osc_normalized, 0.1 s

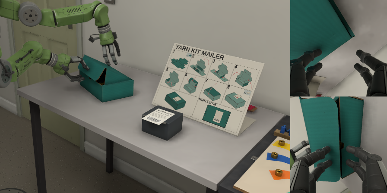R 510 19 108, 87 -5 -48, -48 3 -88, 34, tips 18 -25 146, 18 25 146, -18 25 147, -18 -24 146. L 700 58 138, 31 -6 -95, 64 76 16, 78, tips 18 48 147, 18 -46 147, -18 -48 147, -18 47 147. Base. Camera -132 -1353 642, 55 74 -40, 82 -58 5

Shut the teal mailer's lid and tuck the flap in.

[0.029, -0.003, -0.016, 0.004, 0.043, 0.003, 0.45, 0.000, 0.000, 0.000, 0.000, 0.000, 0.000, 0.000, 0.000, 0.000, 0.000, 0.000, 0.000, 0.000, 0.000, 0.000, 0.000, 0.000, 0.000, -0.27, 0.000, 0.000, 0.000, 0.000, 0.000, 0.000, 0.000, 0.000, 0.000, 0.000, 0.000, 0.000, 0.000, 0.000, 0.000]
